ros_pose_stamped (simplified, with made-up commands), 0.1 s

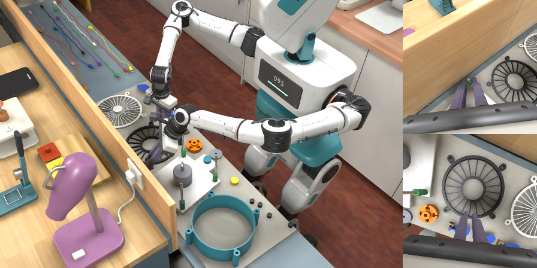R 428 -324 68, 0 0 -100, 24 -97 0, 14. L 604 -132 140, 45 -26 -85, -50 -87 0, 18. Base. Camera 1010 739 1272, -41 -56 -72, -81 58 1
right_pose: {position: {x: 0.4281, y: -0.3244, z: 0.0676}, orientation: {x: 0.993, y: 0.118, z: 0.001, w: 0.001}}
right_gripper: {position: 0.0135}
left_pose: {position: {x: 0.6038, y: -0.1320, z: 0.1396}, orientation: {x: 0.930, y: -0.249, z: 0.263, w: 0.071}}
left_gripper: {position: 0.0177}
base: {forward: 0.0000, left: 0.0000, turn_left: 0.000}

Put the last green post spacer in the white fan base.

right_pose: {position: {x: 0.4280, y: -0.3244, z: 0.0675}, orientation: {x: 0.993, y: 0.118, z: 0.001, w: 0.001}}
left_pose: {position: {x: 0.6029, y: -0.1316, z: 0.1005}, orientation: {x: 0.929, y: -0.248, z: 0.264, w: 0.071}}
left_gripper: {position: 0.0099}
base: {forward: -0.0002, left: 0.0000, turn_left: 0.000}
